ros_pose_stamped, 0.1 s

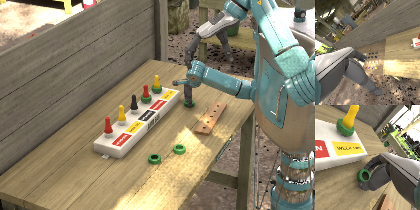R 299 -436 20, 0 0 -100, -20 -98 0, 43, tips 15 18 125, 24 75 126, 7 76 125. L 458 250 530, 0 0 -100, -100 0 0, 96, tips 15 12 123, 21 -106 124, 4 -106 125. Base. Camera 885 1430 1087, -20 -85 -48, -97 24 -2
right_pose: {position: {x: 0.2992, y: -0.4364, z: 0.0203}, orientation: {x: 0.995, y: -0.101, z: 0.000, w: 0.002}}
right_gripper: {position: 0.0427}
right_thumb: {thumb_x: 0.0149, thumb_y: 0.0179, thumb_z: 0.1246}
right_index: {index_x: 0.0241, index_y: 0.0753, index_z: 0.1255}
right_middle: {middle_x: 0.0066, middle_y: 0.0760, middle_z: 0.1255}
left_pose: {position: {x: 0.4584, y: 0.2504, z: 0.5298}, orientation: {x: 0.707, y: -0.707, z: 0.002, w: 0.001}}
left_gripper: {position: 0.0960}
left_thumb: {thumb_x: 0.0152, thumb_y: 0.0120, thumb_z: 0.1231}
left_index: {index_x: 0.0212, index_y: -0.1057, index_z: 0.1242}
left_middle: {middle_x: 0.0041, middle_y: -0.1062, middle_z: 0.1253}
base: {forward: 0.0000, left: 0.0000, turn_left: 0.000}

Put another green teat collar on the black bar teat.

right_pose: {position: {x: 0.2994, y: -0.4365, z: 0.0158}, orientation: {x: 0.995, y: -0.101, z: 0.001, w: 0.003}}
right_gripper: {position: 0.0422}
right_thumb: {thumb_x: 0.0154, thumb_y: 0.0176, thumb_z: 0.1241}
right_index: {index_x: 0.0241, index_y: 0.0731, index_z: 0.1255}
right_middle: {middle_x: 0.0066, middle_y: 0.0735, middle_z: 0.1255}
